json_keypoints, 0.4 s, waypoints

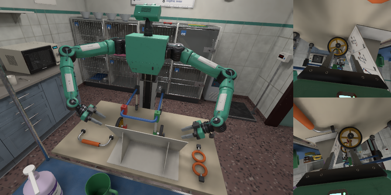R 599 -165 147, -12 84 -54, -99 -9 9, 50. L 556 370 136, 0 -82 -57, 100 0 0, 54. Base. Camera 1204 250 761, -84 -17 -52, -23 97 5
{"right": {"points": [613.0, -264.9, 211.0, 633.0, -161.6, 143.6, 564.1, -167.6, 149.8]}, "left": {"points": [555.3, 468.4, 204.8, 592.8, 370.2, 136.0, 518.5, 370.1, 135.8]}, "base": [0.0, 0.0, 0.000]}

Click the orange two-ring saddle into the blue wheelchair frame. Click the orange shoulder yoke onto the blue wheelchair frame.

{"right": {"points": [674.1, -259.2, 243.2, 688.7, -190.1, 139.5, 616.5, -199.7, 148.9]}, "left": {"points": [585.6, 488.5, 222.0, 624.5, 429.6, 117.6, 547.2, 430.3, 117.0]}, "base": [-0.1, 0.1, 0.000]}
